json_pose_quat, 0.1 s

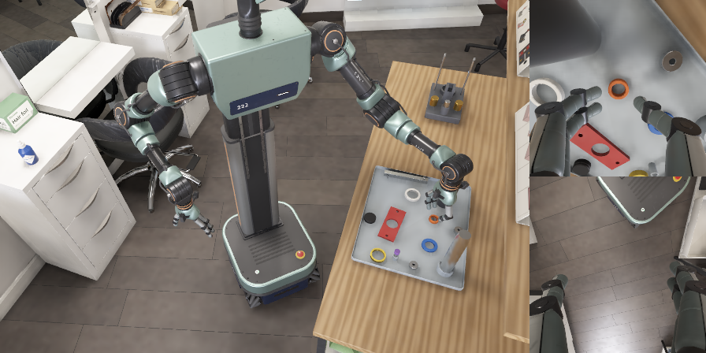R 160 -339 816, 0 0 -100, 64 77 0, 126, tips 0 -75 146, 12 74 147, -12 74 147. L 514 469 896, 0 -1 -100, 100 -9 0, 40, tips 0 29 146, 12 -28 147, -12 -28 146. Base. Camera 1092 -337 2129, -61 20 -77, 38 92 -6
{"right": {"position": [0.160, -0.339, 0.816], "rotation": [0.000, -0.341, -0.940, 0.001], "gripper": 0.126, "thumb": [0.000, -0.075, 0.146], "index": [0.012, 0.074, 0.147], "middle": [-0.012, 0.074, 0.147]}, "left": {"position": [0.514, 0.469, 0.896], "rotation": [0.003, 0.740, 0.673, -0.004], "gripper": 0.040, "thumb": [0.000, 0.029, 0.146], "index": [0.012, -0.028, 0.147], "middle": [-0.012, -0.028, 0.146]}, "base": [0.000, 0.000, 0.000]}

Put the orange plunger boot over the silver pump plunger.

{"right": {"position": [0.159, -0.338, 0.816]}, "left": {"position": [0.517, 0.471, 0.890], "rotation": [0.001, 0.741, 0.671, 0.000], "middle": [-0.012, -0.027, 0.147]}}
